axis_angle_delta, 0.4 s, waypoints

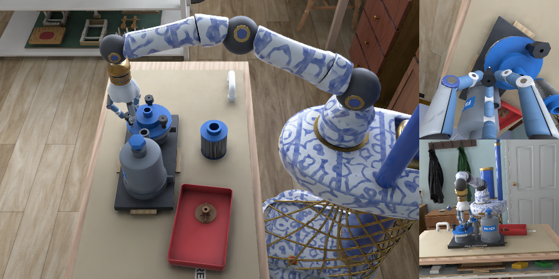R 694 81 970, 1 0 -100, -98 -21 -1, 22, tips 0 -20 146, 16 9 146, -16 9 146. Base. Camera 268 817 1874, 14 -60 -78, -97 -23 0

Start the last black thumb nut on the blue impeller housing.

position: 0.1 -0.1 -0.9; rotation: 0.07 1.00 -0.07 0.5; gripper: 0.8; thumb: 0.0 1.3 -0.6; index: -1.1 -0.9 -0.6; middle: 1.2 -0.9 -0.7
